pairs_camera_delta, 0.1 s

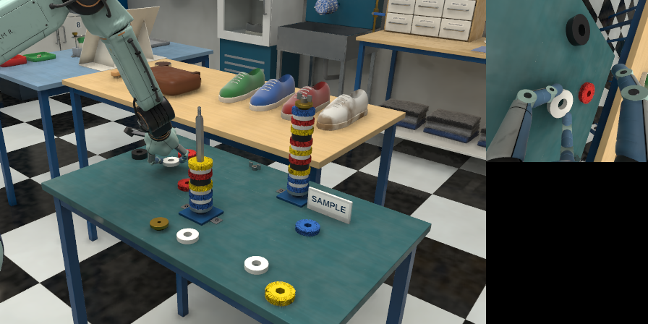R -230 -18 1427, -5 41 91, 66 -67 34, 83, tips 0 -17 147, 71 41 147, -43 25 147. Base. Camera 612, 2 -91 -41

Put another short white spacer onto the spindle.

position x=+8 y=-31 z=-37 grip=-15 thumb thumb_x=+0 thumb_y=+3 thumb_z=-2 index index_x=+0 index_y=-1 index_z=+0 middle middle_x=+7 middle_y=-6 middle_z=-1 | base forward=+0 left=+0 turn_left=+0.0
